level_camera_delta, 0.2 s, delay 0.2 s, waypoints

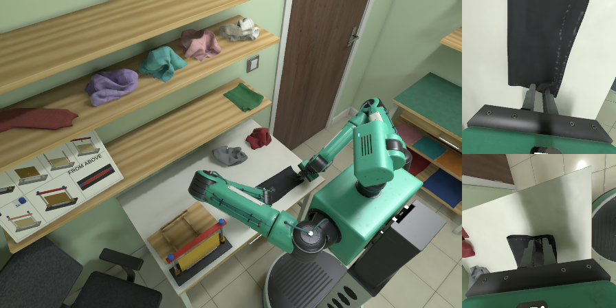R 378 1377 963, -21 93 29, 55 36 -75, 16. L 92 1378 764, -23 93 30, 52 38 -76, 16. Base. Camera 1405, -1 77 63, 100 1 0

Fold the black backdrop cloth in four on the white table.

R514491480499500499500 L518494480500500500500 B500500500
